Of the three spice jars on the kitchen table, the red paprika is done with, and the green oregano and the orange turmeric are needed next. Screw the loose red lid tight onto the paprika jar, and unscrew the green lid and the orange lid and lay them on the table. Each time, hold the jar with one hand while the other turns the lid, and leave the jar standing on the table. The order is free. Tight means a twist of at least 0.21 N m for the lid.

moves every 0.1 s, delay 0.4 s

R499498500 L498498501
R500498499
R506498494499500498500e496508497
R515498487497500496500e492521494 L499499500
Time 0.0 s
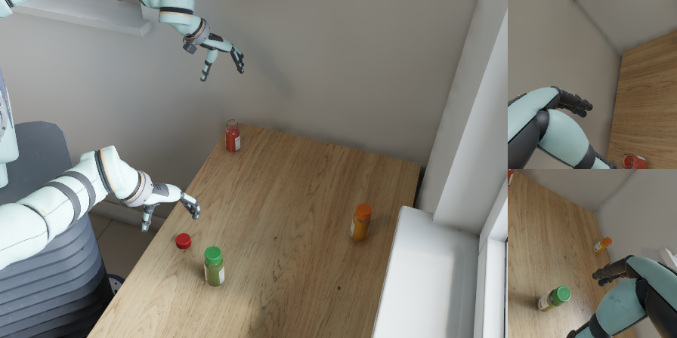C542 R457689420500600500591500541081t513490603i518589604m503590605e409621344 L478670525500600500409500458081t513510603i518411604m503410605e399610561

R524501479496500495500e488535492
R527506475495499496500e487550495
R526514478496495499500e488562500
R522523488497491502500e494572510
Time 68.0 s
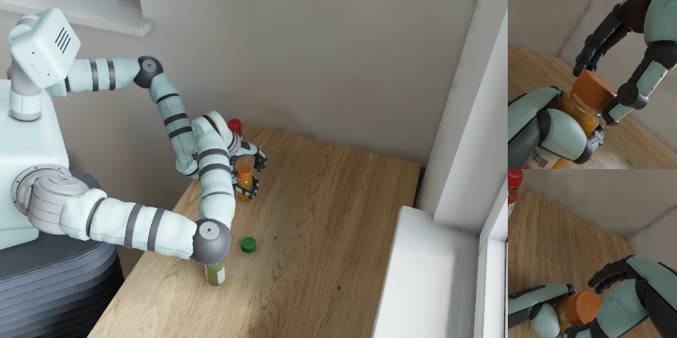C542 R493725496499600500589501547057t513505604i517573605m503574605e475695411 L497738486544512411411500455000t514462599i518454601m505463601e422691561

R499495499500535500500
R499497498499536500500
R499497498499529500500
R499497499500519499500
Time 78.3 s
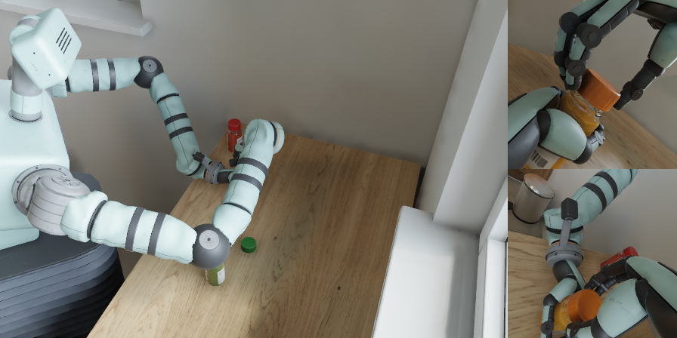C542 R492726495500600498480502598048t513508605i518569605m504568605e473700408 L497738486544512411411500455000t514462599i518454601m505464601e422691561

R499498500500555499500e506488518
R500498500500555499500
R500498500499555499500
R500498500499554499500
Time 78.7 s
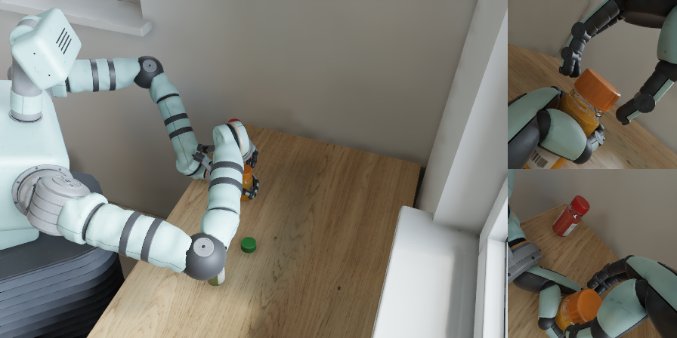C542 R492726495498600499560502580049t513508605i518570605m504570605e473695404 L497738486544512411411500455000t514462599i518454601m505464601e422691561

R500498500499551499500
R500497500499540499500
R499497500498527499500
R499497499498515500500e499483515
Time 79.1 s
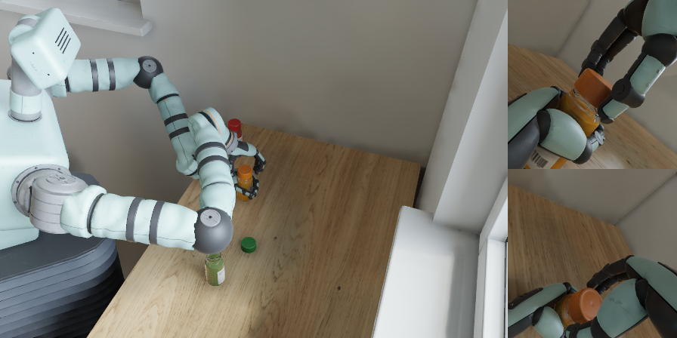C542 R492726495499600501599501510049t513508605i518570605m504570605e477687418 L497738486544512411411500455000t514462599i518454601m505464601e422691561

hold
hold
hold
Rt500505500i500495500m500495500
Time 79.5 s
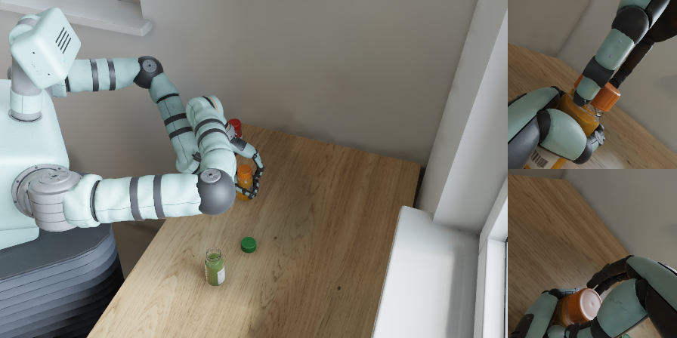C542 R492725495500600500594500467049t513508605i518570605m504570605e477676429 L497738486544512411411500455000t514462599i518454601m505464601e422691561

Li499511495
R499499500500499500500t500505500i500495500
Rt500504500i500495500m500495500
R499498500t500504500i500495500m500495500
Rt500504500i500495500 Li500512494
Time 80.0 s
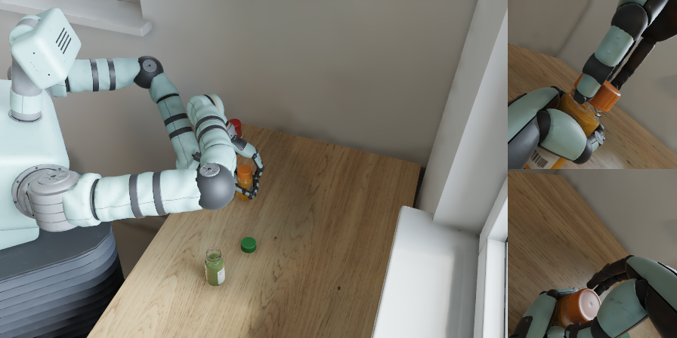C542 R492725495499600500594501466045t513510605i518568605m504568605e477675429 L497738486544512411411500455000t514462599i518454601m505464601e422691561

Rt500499500i500494500m499495500
R499498500500498500500t500506499i500496499m500498499
R499498500500491500500t501514497i500492498m500497499
R499499500500481500500t501521495i500489497m500496498
